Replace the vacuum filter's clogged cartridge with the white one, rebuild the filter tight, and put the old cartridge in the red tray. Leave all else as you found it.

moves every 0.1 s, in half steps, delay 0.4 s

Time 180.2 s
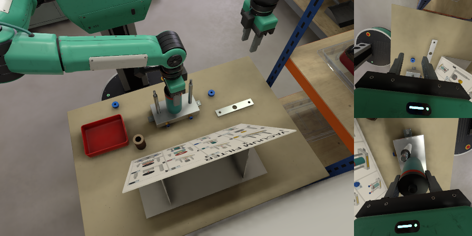C563 R491661356500600500465500594057e403580332 L553637389500600500533500406044e587591475

R497500500500500500517
hold
hold
hold
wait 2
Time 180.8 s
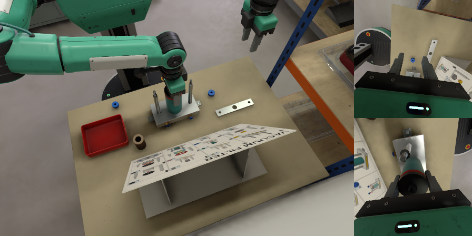C563 R491661356500600500465500594057e403581332 L553637389500600500533500406044e587591475

R499494502
R499476502
R497456500 L497500500
R496432502 L496512489
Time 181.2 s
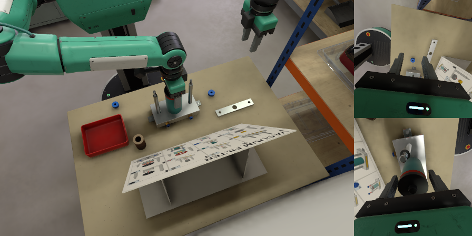C563 R491661356500600500465500594074e403581332 L553637389500600500533500406044e587591475

R493420502500496500466 L492528474
R483420502500486500500 L490544457
R468434503500472500500 L488558446e502494444
R444452505500450500500 L487568438e499494432
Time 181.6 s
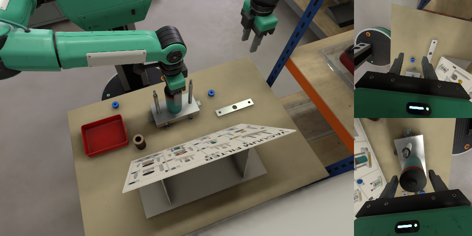C563 R491655356500600500465500594074e403578333 L553637388500600500533500406044e587591475

R426470509500432500500 L486572432498498499500e496500422
R413486509500422503500 L485576431e495506421
R410496510500418503500 L486574432
R413504509502418501500 L489566442
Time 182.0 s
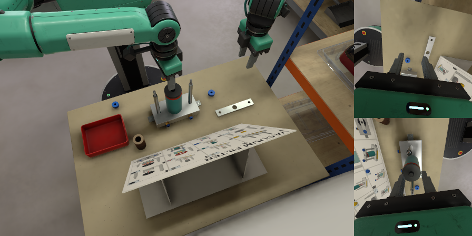C563 R486640357501600500451500587040e397571333 L551648378500600501533501406044e587591466

R417512510502420501500e428522486 L491556456
R422532511499426502500 L493540472
R427552510499432502500 L495528486
R430568507502434501500 L496514495
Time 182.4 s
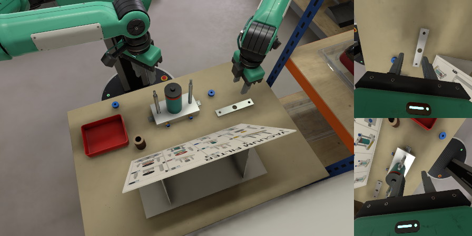C563 R468637359500600500411500545040e382572330 L548665364500600501534501406044e586591449

R431574505502436501500
R431576508502436501500
R433574509499440502500e448544499
R442566507500448500500e453538502
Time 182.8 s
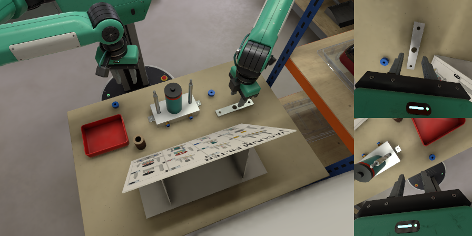C563 R452646361500600499400500493040e367578327 L547674358500600500534500406044e584594441

R456554505500460500500e463532502
R471542505500474500500
R482530504499486502500
R492514501
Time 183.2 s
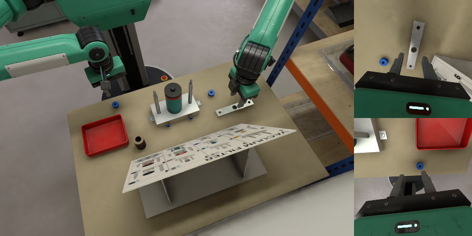C563 R438662362500600500414500449040e355590326 L547674358500600500534500406044e584594441

hold
R499498502500500500500 L499498502
R499498502
hold
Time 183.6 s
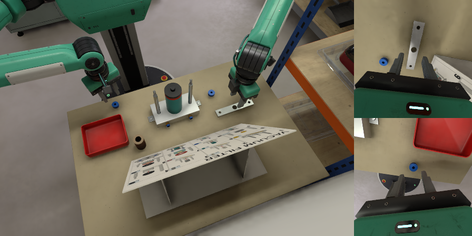C563 R433670363500600500424500435040e349595327 L547674358500600500534500406044e584594441

hold
hold
R500500500
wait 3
R497514500 L500512500
R497530500 L500528500
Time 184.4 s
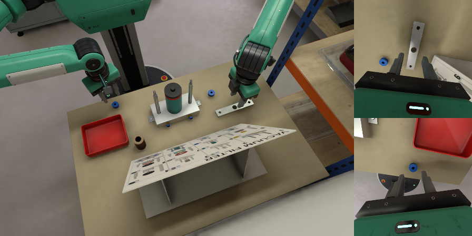C563 R433671362500600500424500435040e350596326 L547674358500600500534500406044e584594441

R497544500 L500540500
R498548499 L500542500
R499544502 L500538500
R499534502 L499530502e497506488
R499522502 L499520502
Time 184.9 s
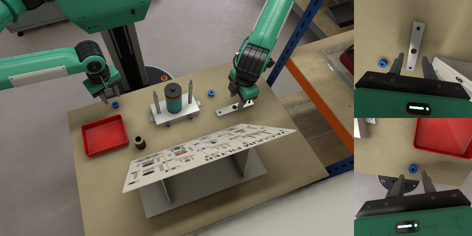C563 R433674362500600500424500435040e350598326 L547677358500600500534500406044e584596440

R497512500 L497510500
L497504500
hold
R499500502
